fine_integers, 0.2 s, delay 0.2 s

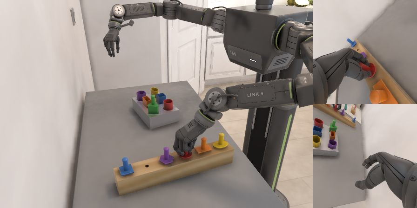R 541 -452 239, 0 0 -100, 70 72 0, 48, tips 13 9 105, 20 70 106, 5 70 105, -8 34 55, -18 33 50. L 542 211 84, 0 0 -100, -97 24 0, 12, tips 13 -27 105, 20 -51 105, 5 -52 105, -8 -33 56, -18 -32 50. Base. Camera 900 760 610, -38 -79 -47, -89 45 -4
54107,-45221,23907,-11847,-29096,22,4796,1272,902,10454,2017,6963,10569,547,6953,10528,-801,3420,5522,-1829,3267,5023,54175,21094,8409,-19411,24682,17,1177,1258,-2701,10457,2029,-5094,10548,543,-5180,10494,-833,-3345,5601,-1751,-3248,5047,0,0,0

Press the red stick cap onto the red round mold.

54129,-45212,23899,-11820,-29109,31,4829,1279,838,10454,2015,6979,10569,543,6929,10528,-801,3417,5478,-1817,3269,5031,54183,21012,12591,-19413,24683,16,0,1358,-3801,10057,1906,-4423,10334,449,-4720,10355,-832,-3346,5258,-1668,-3254,4746,-16,19,0
